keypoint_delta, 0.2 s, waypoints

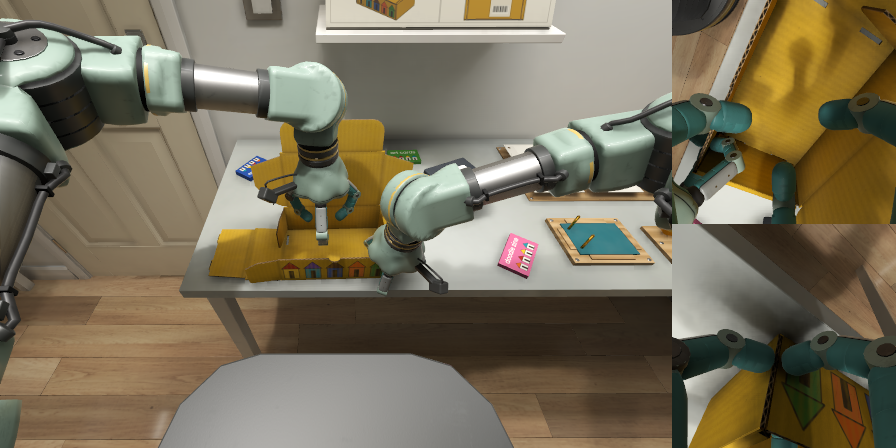R 98 511 343, -3 98 22, -99 0 -16, 9, tips 0 -16 129, 9 2 128, -10 6 129. L -22 421 385, 3 100 -1, -87 3 49, 50, tips 0 34 137, 28 -16 134, -28 -16 134. Base. Head 0 47. Camera 530, 0 74 68, 100 0 0

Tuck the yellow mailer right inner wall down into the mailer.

R500499500505501501496500499t500499500i500500499m499500500 L444501481522507480543487515t500500498i501500500m499499500 B500500500 E500500
